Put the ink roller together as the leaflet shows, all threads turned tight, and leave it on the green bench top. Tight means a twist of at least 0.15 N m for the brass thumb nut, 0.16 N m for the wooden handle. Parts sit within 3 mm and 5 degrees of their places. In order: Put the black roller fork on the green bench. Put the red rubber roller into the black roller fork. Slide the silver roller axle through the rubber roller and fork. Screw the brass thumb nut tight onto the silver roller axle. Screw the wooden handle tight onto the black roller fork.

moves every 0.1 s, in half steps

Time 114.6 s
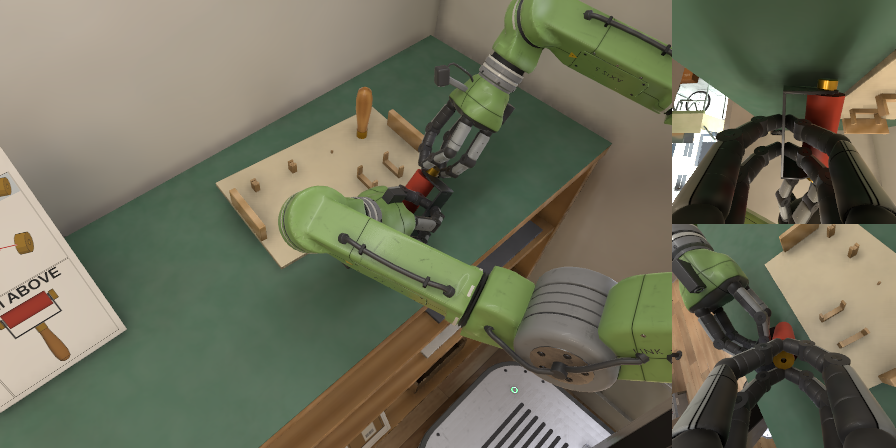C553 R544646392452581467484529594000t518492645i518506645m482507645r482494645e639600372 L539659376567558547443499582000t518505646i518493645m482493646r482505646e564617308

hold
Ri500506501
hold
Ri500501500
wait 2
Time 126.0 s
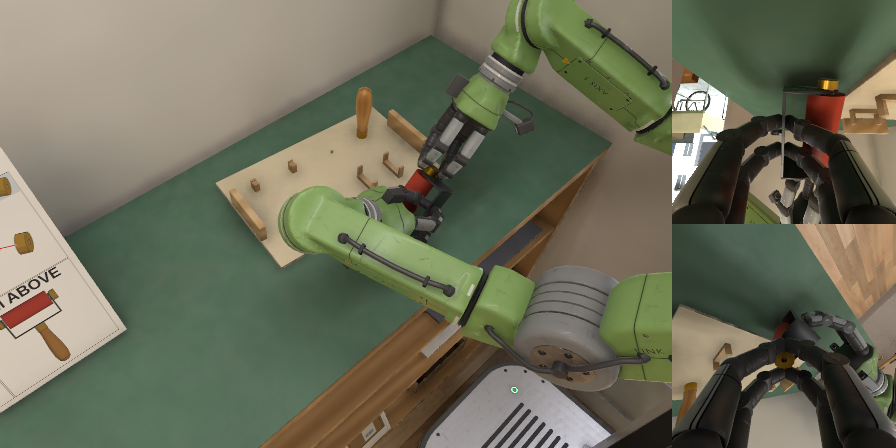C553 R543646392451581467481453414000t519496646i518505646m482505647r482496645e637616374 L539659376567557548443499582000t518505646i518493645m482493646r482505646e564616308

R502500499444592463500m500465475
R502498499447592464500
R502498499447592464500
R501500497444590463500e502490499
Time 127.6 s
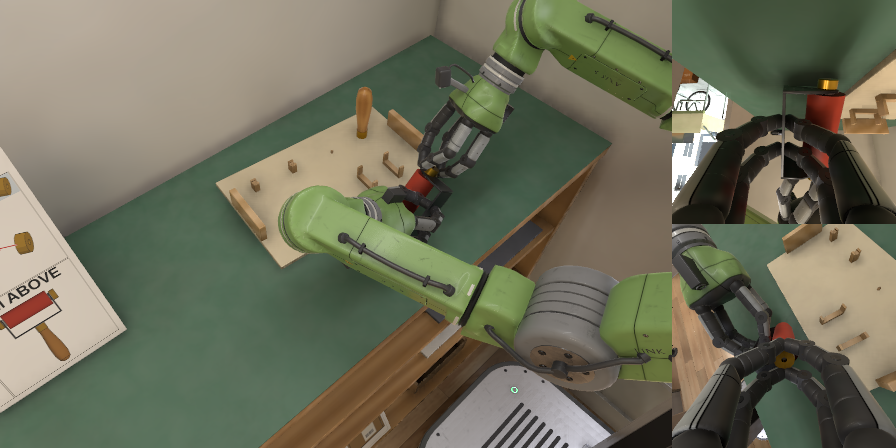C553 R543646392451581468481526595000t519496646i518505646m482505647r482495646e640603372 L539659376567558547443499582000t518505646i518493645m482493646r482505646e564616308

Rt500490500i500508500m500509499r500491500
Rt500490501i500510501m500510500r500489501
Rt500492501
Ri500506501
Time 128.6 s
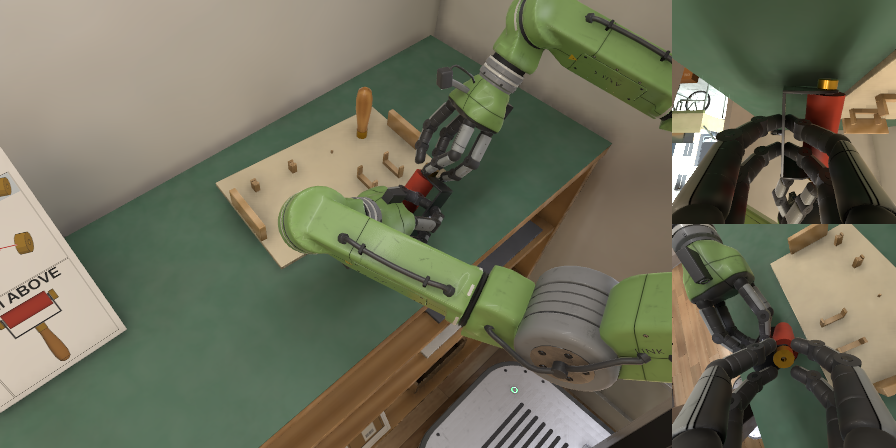C553 R544646392451581468471520594015t518485647i518516647m482515646r482484646e640603372 L539659376567557548443499582000t518505646i518493645m482493646r482505646e564616308

R503496501538434526500
R502498499552416534500
R502498499557406538500
R502498499557404538500
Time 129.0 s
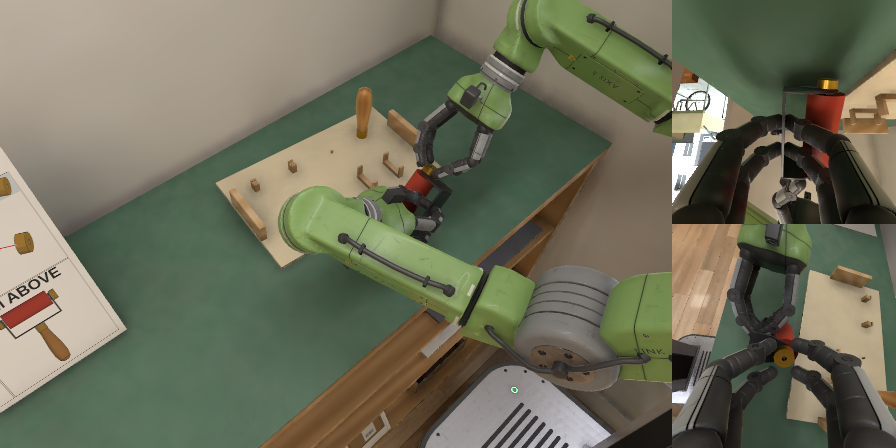C553 R544645393451581467422476558015t518485647i518516646m482515646r482484646e639607373 L539659376567557548443499582000t518505646i518493645m482493646r482505646e564616308

R502498499557404538500
R502500499559404537500
R502500499560404539500
R502500499557404538500e493526504 Le498498501
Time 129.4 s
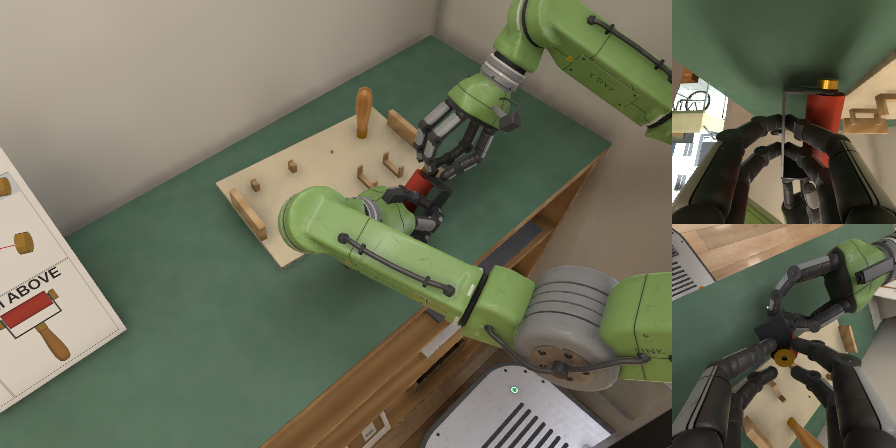C553 R544646392451581468420443480015t518485647i518516646m482515646r482484646e639611373 L539659376567557548443499582000t518505646i518493645m482493646r482505646e564616308

R502500499557404538500
R500498500559404537500
R501498497559404537500 Lt499477487i501533478m501536474r501468480
R501500497557404538500
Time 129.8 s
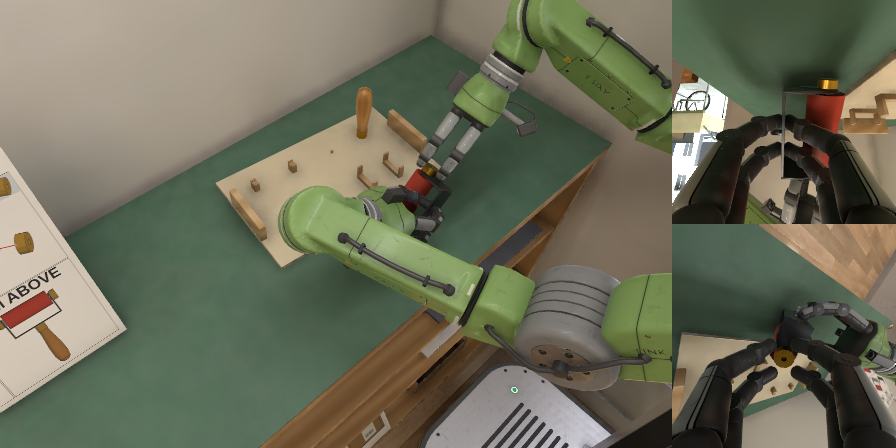C553 R544646392451581467475451416015t518485647i518516646m482515646r482484646e637616374 L539659376567557548443499582000t518505646i518493645m482493646r482506646e564616308

R502500499557404538500
R502498499558404540500
R502498499558404540500
R502498499559404537500
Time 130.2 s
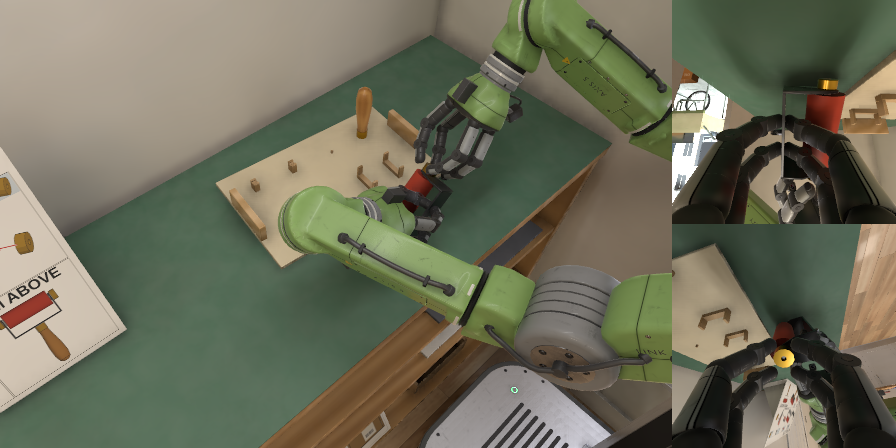C553 R544645392451581467549494413015t518485647i518516646m482515646r482484646e637619374 L539659376567557548443499582000t518505646i518493645m482493646r482506646e564616308

R502500499559404537500
R502500499557404538500
R502500499557404538500
R499502498554410538500t500503500i500497500m500498500r500502500
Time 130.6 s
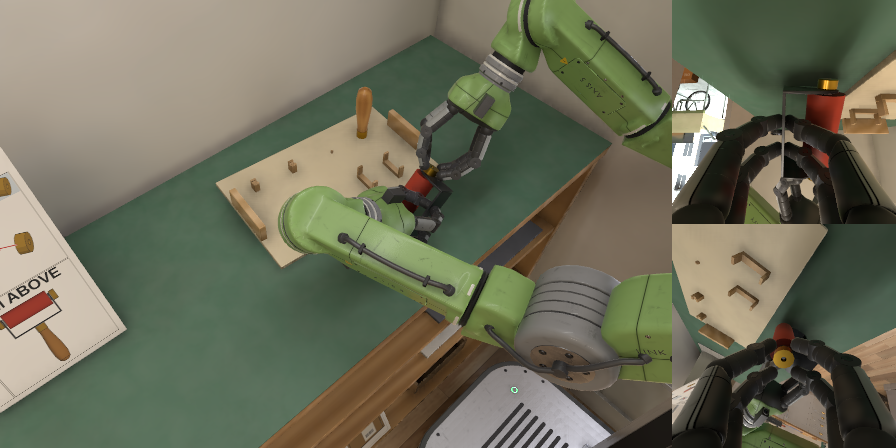C553 R544646392451581467587541472015t518485647i518516646m482515646r482484646e635622375 L539659376567557548443499582000t518505646i518493645m482493646r482506646e564616308

R501502497535444524500t500505500i500495500m500496500r500505500
Rt500505500m500496500
Rt500505500i500495500m500495500r500505500
R502498499500500500500t500505500i500495500m500495500r500505500
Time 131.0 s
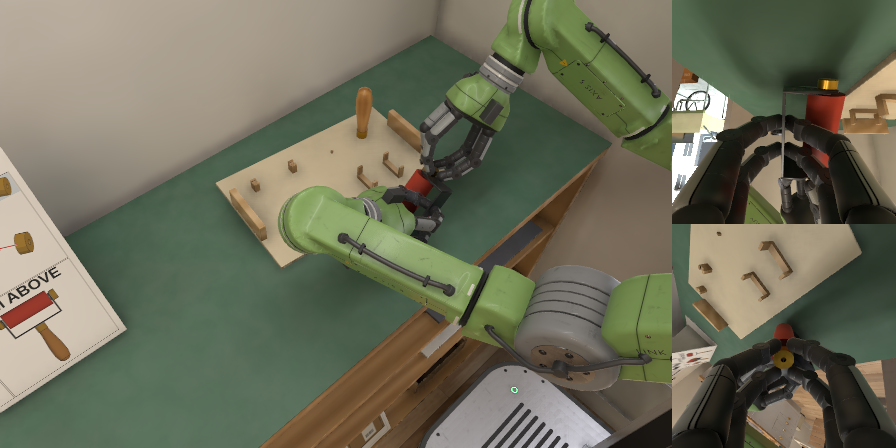C553 R544646392451581467587549491003t518491647i518510647m482511646r482490647e635623375 L539659376567557548443499582000t518505646i518493645m482493646r482506646e564616308

Rt500505500i500495500m500495500r500505500
Rt500504500i500495500m500495500r500505500
R502500499t500504498i500495498m500495498r500505498
Rt500510495i500485493m500486493r500514493
Rt500516491i500477487m500479488r500522488
R502500499496506498500t500518490i500475485m500476486r500524486
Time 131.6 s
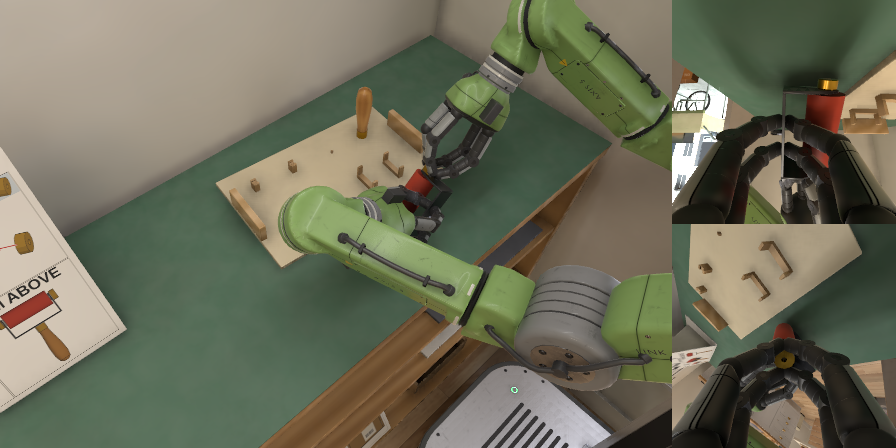C553 R543646392451581467587549491000t519495646i518506646m482506646r482495646e635623375 L539659376567557548443499582000t518505646i518493645m482493646r482506646e564616308

R502500499478538485500t500519490i500474484m500475485r500525485
R502500499458572471500i500473484m500474485r500525485
R502498499448588466500t500520489i500472483m500473484r500527484
R502498499444590463500t500521488i500471482m500470481r500530481
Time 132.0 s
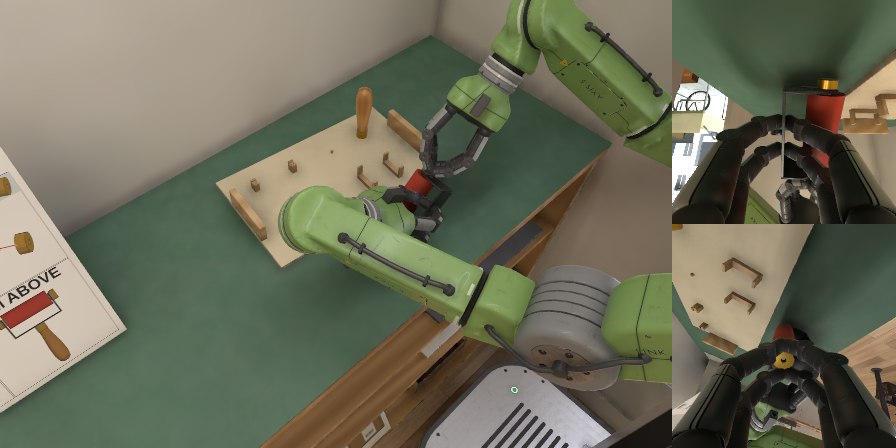C553 R543646392451581468579525444000t519497646i518504645m482505646r482495645e636621375 L539659376567557548443499582000t518505646i518493645m482493646r482506646e564616308

R502498499444592463500t500523485i500468478m500467478r500532478
R502500499446592462500r500533478
R502500499446592462500i500467477r500531479
R502500499445590465500t499524485
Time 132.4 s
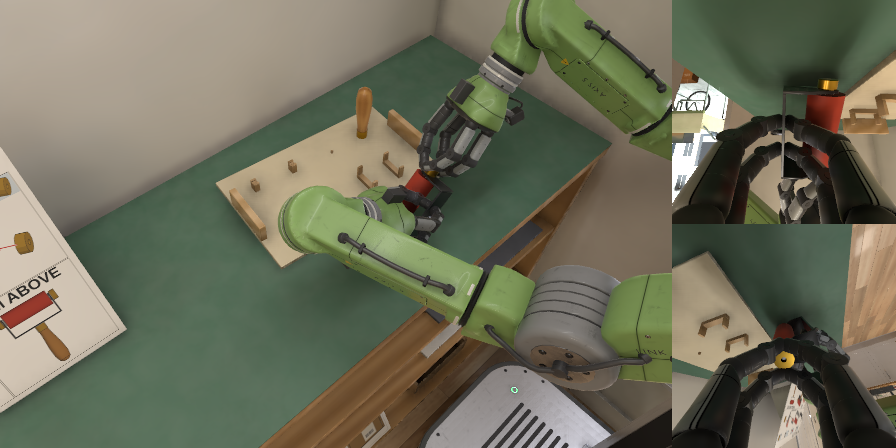C553 R543646392451581467526478406000t519496646i518505646m482504645r482497645e637618374 L539659376567557548443499582000t518505646i518493645m482493646r482506646e564616308

R502500499445592465500r500531478
R502500499444592463500
R501500497444590463500
R502500499446592462500
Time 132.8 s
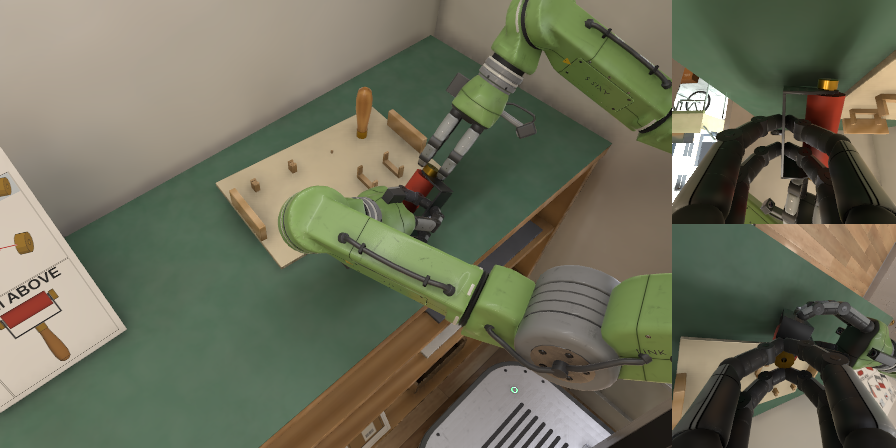C553 R543646392451581467456444430000t519495646i518505646m482504645r482497645e638615374 L539659376567558547443499582000t518505646i518493645m482493646r482505646e564616308

R502500499446592462500e502488499
R501498497444592463500
R500500500445590465500m500467477
R502500499447592464500
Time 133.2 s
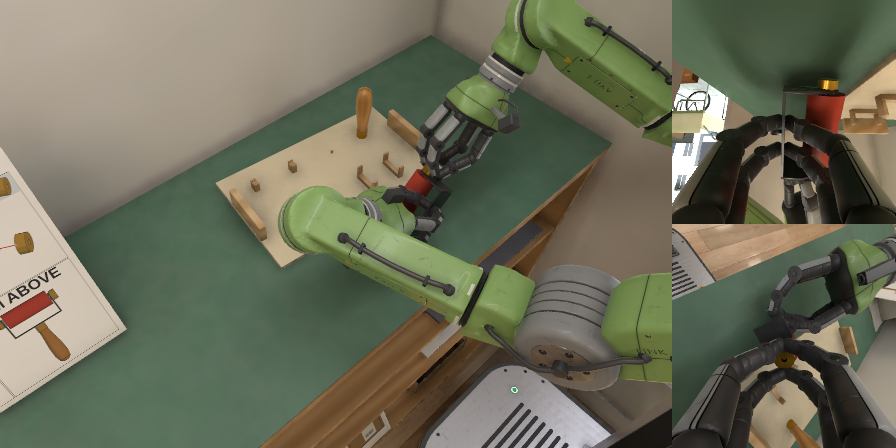C553 R543646392451581467415448499000t519495646i518505646m482505646r482497645e638611373 L539659376567557548443499582000t518505646i518493645m482493646r482506646e564616308

R502500499446592462500
R501500497444592463500
R502500499445592465500
R502500499447590464500
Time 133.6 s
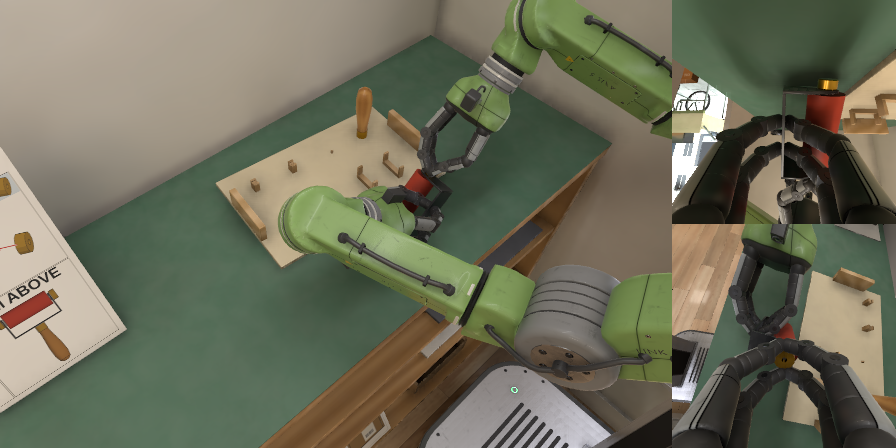C553 R543646392451581468429485569000t519495646i518505646m482506646r482496645e639607373 L539659376567557548443499582000t518505646i518493645m482493646r482506646e564616308

R502500499444590463500
R501500497448586466500e502486499
R502500499469556479500
R502500499489520493500i500467478
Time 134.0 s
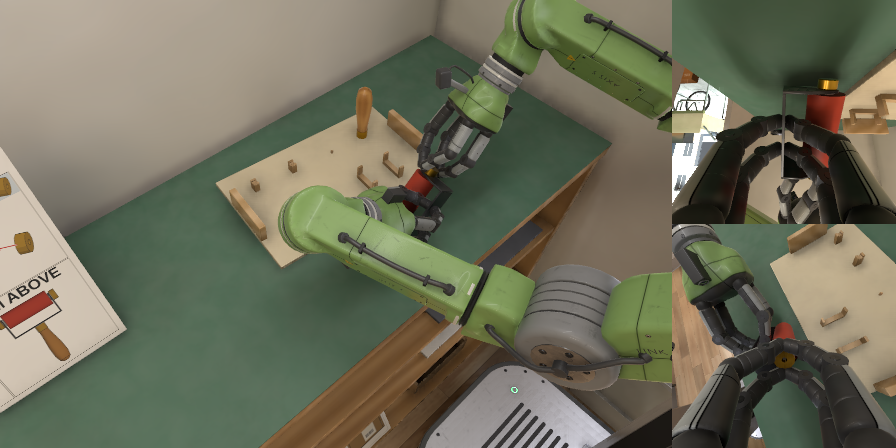C553 R543646392451581468479525594000t519495646i518505646m482506646r482496645e639604372 L539659376567558548443499582000t518505646i518493645m482493646r482506646e564616308

Rt500517490i500476485m500476485r500522486
R502500499500500500500t500501497i500495496m500494496r500504497
Rt500491500i500509500m500508500r500490501
Rt500490500i500511501m500509501r500489501
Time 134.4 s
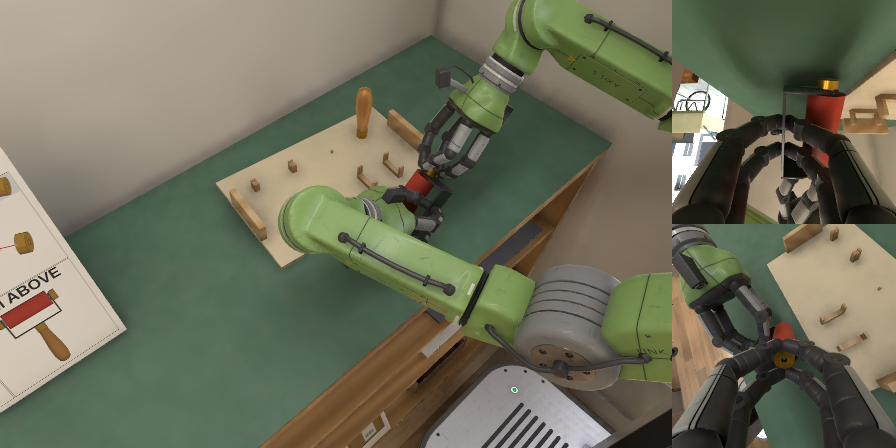C553 R543646392451581467480526594000t519492646i518505645m482507645r482494645e639604372 L539659376567558547443499582000t518505646i518493645m482493646r482506646e564616308

Rm500508501
Ri500506502m500505501r500495501
Ri500502501
hold
hold
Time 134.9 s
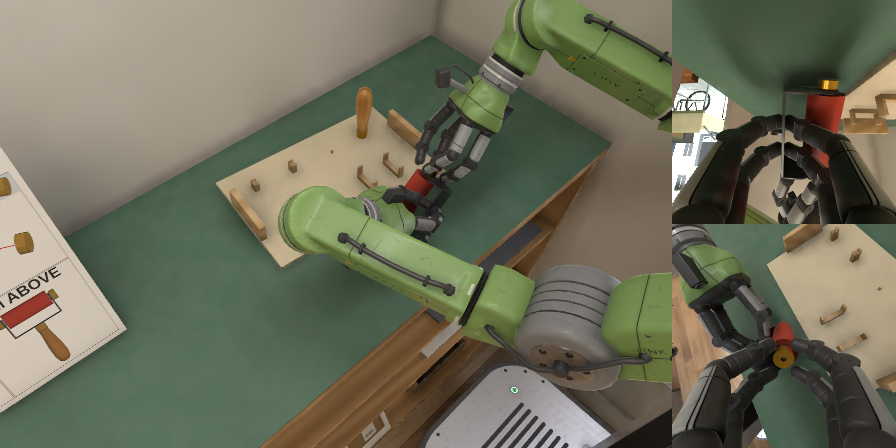C553 R543646392451581467480526595015t519484646i518516647m482515647r482485646e639604372 L539659376567557548443499582000t518505646i518493645m482493646r482506646e564616308

R502494499511482507500
R503492501526458517500
R503494501541434527500
R501496502551416535500
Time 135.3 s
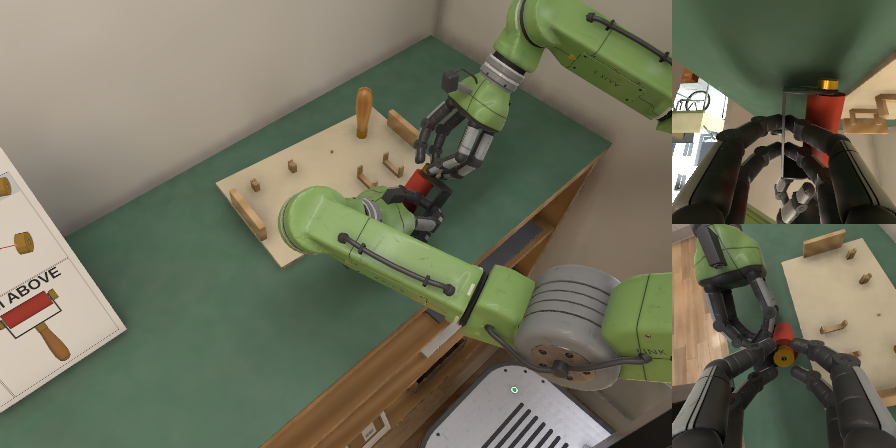C553 R544645393451581468453506588015t519484646i518516647m482515647r482485646e639605372 L539659376567557548443499582000t518505646i518493645m482493646r482506646e564616308

R500498500556406537500
R502498499559404537500
R501498497557404538500
R502500499557404538500
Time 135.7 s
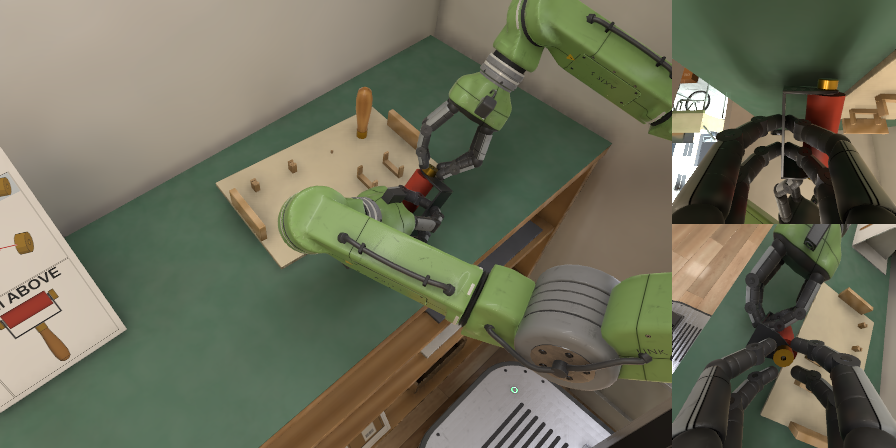C553 R543645393451581468414460531015t519484646i518516647m482515647r482485647e639609373 L539659376567557548443499582000t518505646i518493645m482493646r482506646e564616308

R502500499557404538500
R502498499557404538500
R502500499560404539500
R502500499560404539500
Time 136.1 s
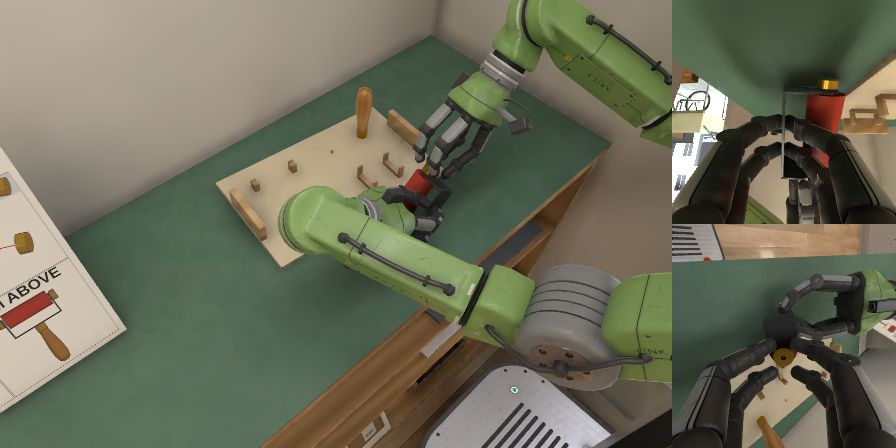C553 R544645393451581467436441451015t519484646i518516647m482515647r482485647e638613373 L539659376567557548443499582000t518505646i518493645m482493646r482506646e564616308

R502498499559402537500
R502498499557404538500
R502498499557404538500
R502500499557404538500 Lt501477487r500468479
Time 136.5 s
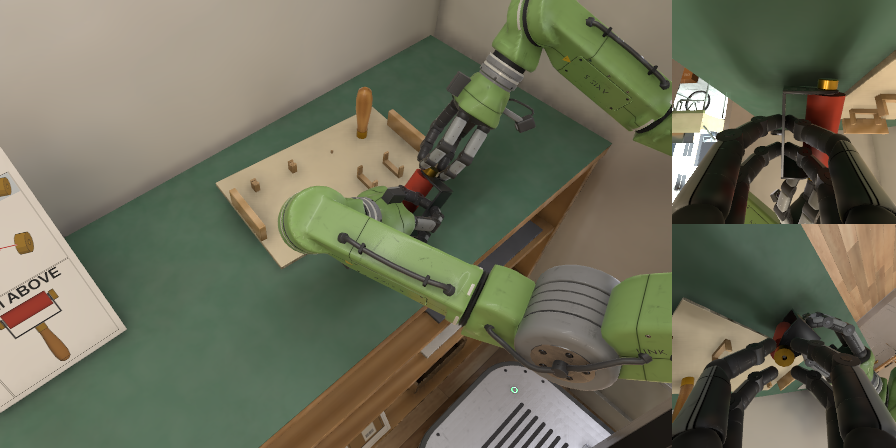C553 R544645393451581467504465407015t519484646i518516647m482515647r482485647e637617374 L539659376567557548443499582000t518505646i518493645m482493646r482506646e564616308

R502500499559404537500
R502498499558404540500
R501498497558404540500
R501500497557404538500
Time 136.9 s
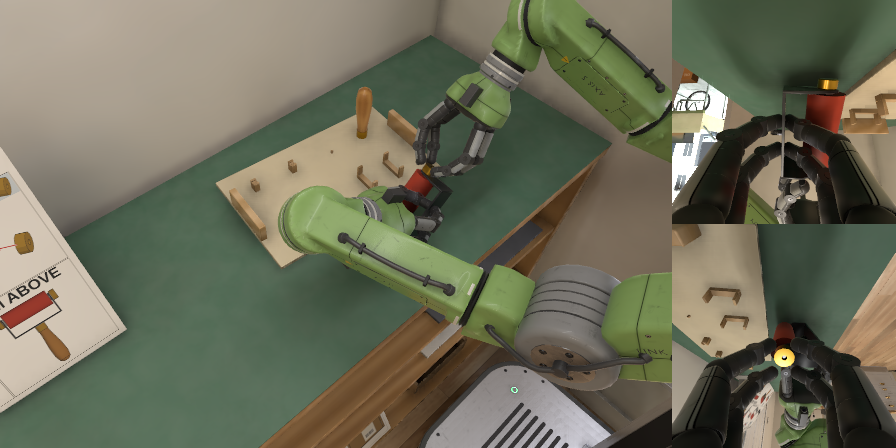C553 R544645393451581467570513430015t519484646i518516647m482515647r482485647e636620375 L539659376567557548443499582000t518505646i518493645m482493646r482506646e564616308

R501500497559404537500
R501502497556412537500t500502501i500496500m500497500r500503500
R502502499535444524500t500504501i500494500m500495500r500505500
R502500499512478509500t500505500m500495500
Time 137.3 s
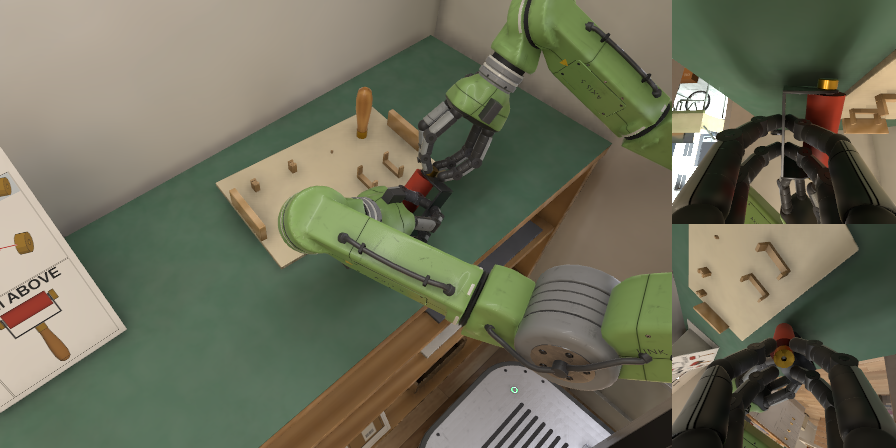C553 R543646392451581468587548490011t519486647i518513647m482513647r482487647e635623375 L539659376567557548443499582000t518505646i518493645m482493646r482506646e564616308

Rt500506500i500494500m500495500r500505500
Rt500506500i500494500m500495500r500505500
Rt500505500i500494500m500495500r500505500
Ri500498500m500497500r500503500
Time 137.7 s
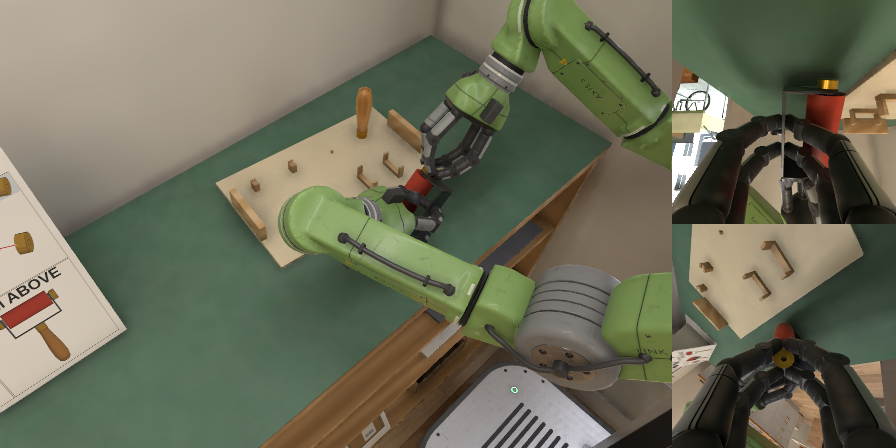C553 R543646392451581467587549492000t519493647i518507648m482507647r482493647e635623375 L539659376567557548443499582000t518505646i518493645m482493646r482506646e564616308

Rt500508496i500488494m500489495r500511495
Rt500514493i500479489m500481490r500519490
Rt500516492i500477487m500478488r500521488
R500498500496506498500t500517491i500474485m500476486r500524486
R500498500478538485500t500518490i500473484m500475485r500525485
R502500499458572471500i500472483m500474485r500526485
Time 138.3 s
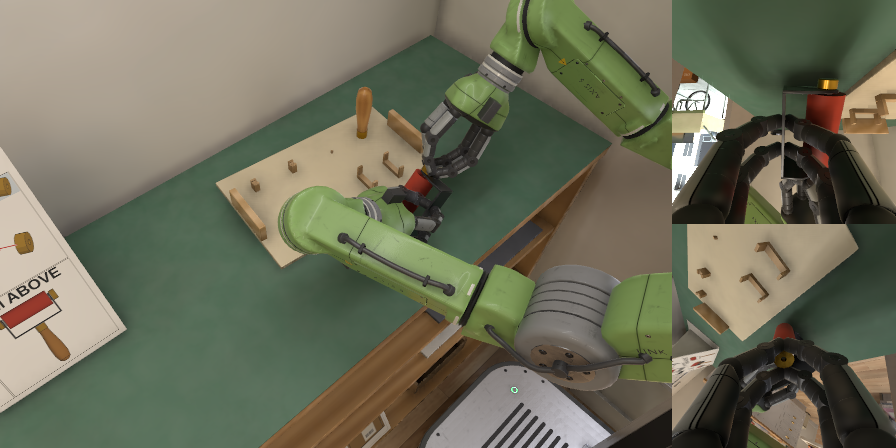C553 R543646392451581467587544479000t519495646i518505647m482505646r482495646e635622375 L539659376567557548443499582000t518505646i518493645m482493646r482506646e564616308

R502498499448588466500t499520489i500470481m500472483r500527483
R502498499446590462500t499521488i500470480m500471481r500528482
R502498499444592463500t499523486i500467477m500468478r500531479
R502500499444592463500t500524485i500466476m500467477r500532478
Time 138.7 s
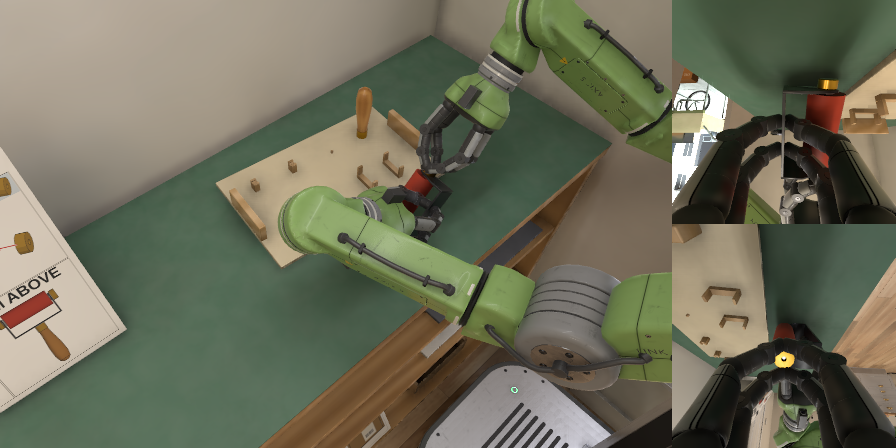C553 R543646392451581467558502419000t519496646i518504646m482504646r482496645e636619375 L539659376567557548443499582000t518505646i518493645m482493646r482506646e564616308

R502500499446592462500e503492498
R502500499446592462500 Le498506501
R501500497445592465500
R502500499445590465500i500465475
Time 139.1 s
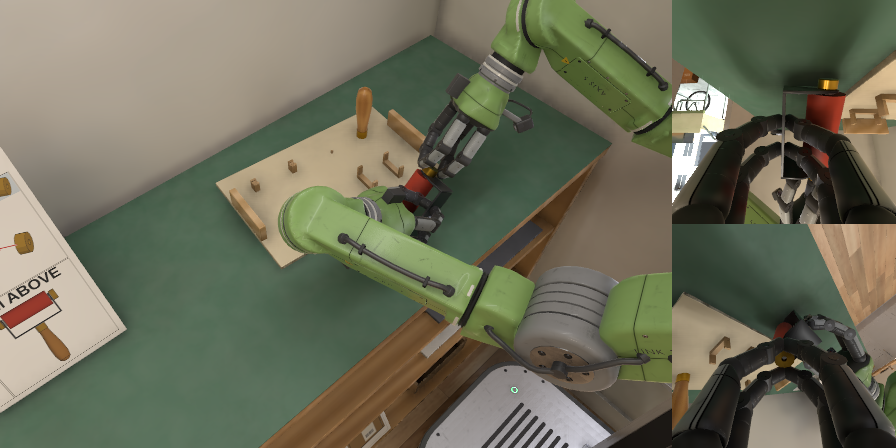C553 R543646392451581467490458410000t519495646i518504647m482505646r482496645e637617374 L539659376567557548443499582000t518505646i518493645m482493646r482506646e564616308

R502498499444590463500
R502498499446592462500
R499500498446592462500
R501500497445592465500
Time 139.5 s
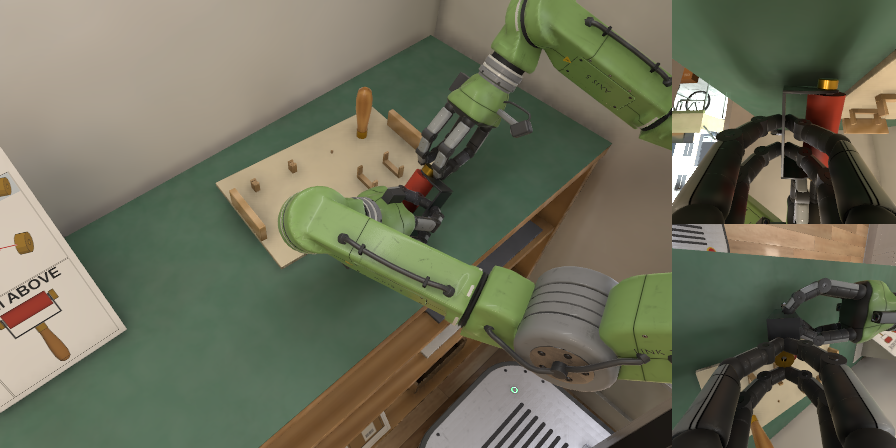C553 R543646392451581467429442460000t519495646i518504647m482505646r482496645e638613374 L539659376567557548443499582000t518505646i518493645m482493646r482506646e564616308

R502500499445592465500
R502500499444592463500
R502498499444590463500e500486500
R502498499444590463500
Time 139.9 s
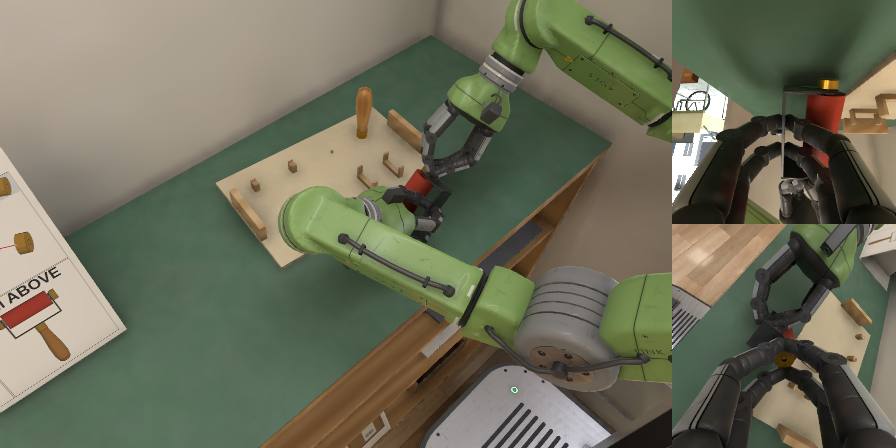C553 R543646392451581467415463537000t519495646i518504647m482505646r482496645e638609373 L539659376567557548443499582000t518505646i518493645m482493646r482506646e564616308

R500498500447592464500
R502500499447592464500
R503500498444592463500
R502500499448584466500
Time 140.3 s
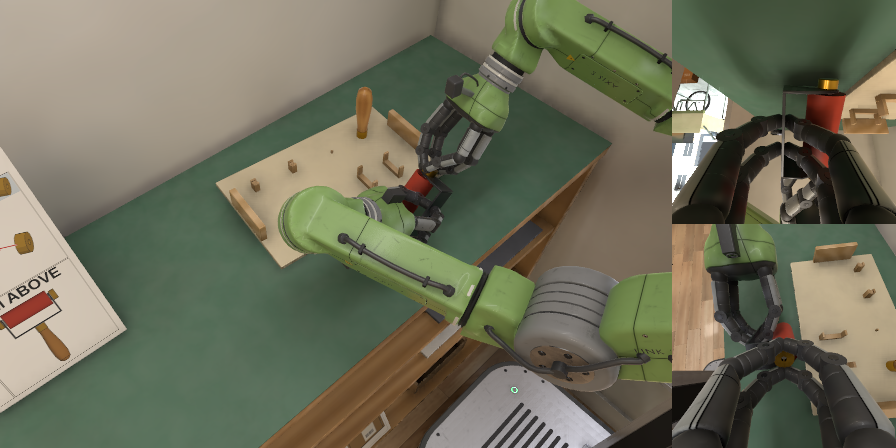C553 R543646392451581467455509589000t519495646i518504647m482505646r482496645e639605373 L539659376567557548443499582000t518505646i518493645m482493646r482506646e564616308

R502498499469554479500
R502498499489520493500t499524485m500467477r500532478
Rt499516490i500475483m500475484r500523485
R502500499500500500500t499501497i500494495m500494495r500504496
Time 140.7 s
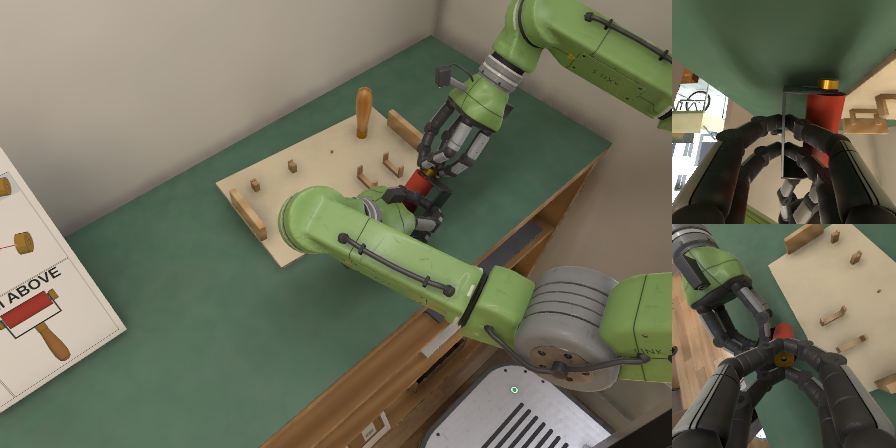C553 R543646392451581467479526594000t519495646i518504647m482505646r482496645e639604373 L539659376567558547443499582000t518505646i518493645m482493646r482506646e564616308

Rt500491500i500509500m500508500r500490501
Rt500491501i500511501m500510501r500489502
Rr500491502 Lt499477486i501533478r501467478
hold
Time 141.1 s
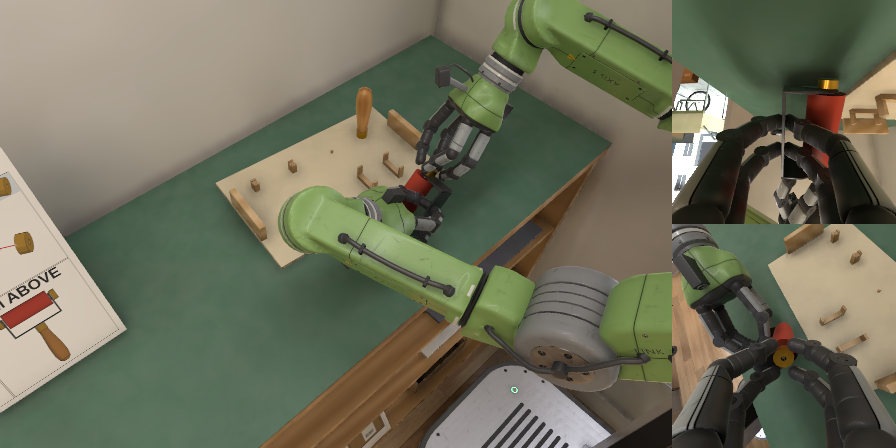C553 R543646392451581467479526594011t519486647i518513647m482514646r482486647e639604373 L539659376567557548443499582000t518505646i518493645m482493646r482506646e564616308

hold
Rt500499500
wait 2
Rt500495500i500505500m500505500r500495500
R502498499504496502500t500491500i500509500m500509500r500491500
R502498499519472512500
